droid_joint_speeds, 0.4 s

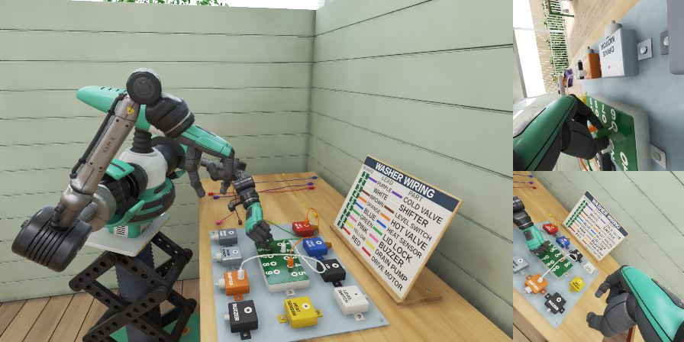R joints 110 73 -46 89 102 -108 -7, 428 -390 379, -1 0 -100, 85 53 -1, 16, tips 15 25 124, 15 68 126, 7 43 74, -10 40 66, -21 39 60. L joints 75 34 -73 114 52 -51 -42, 510 -64 62, 73 -10 -68, 24 96 12, 3, tips 16 -34 125, 16 -58 125, 6 -45 65, -10 -42 59, -21 -40 53. Torso joints 205. Base. Camera 593 -904 594, -14 94 -32, 99 15 0

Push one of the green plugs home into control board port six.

[0.00, 0.00, 0.00, 0.00, 0.00, 0.00, 0.00, 0.83, 0.000, 0.000, 0.000, 0.000, 0.000, 0.000, 0.000, 0.000, 0.000, 0.000, 0.000, 0.000, 0.000, 0.000, 0.000, -0.01, 0.04, 0.01, 0.08, -0.02, -0.02, 0.04, 1.00, 0.000, 0.000, 0.000, 0.000, 0.000, 0.000, 0.000, 0.000, 0.000, 0.000, 0.000, 0.000, 0.000, 0.000, 0.000, 0.000, 0.000, 0.000, 0.000]
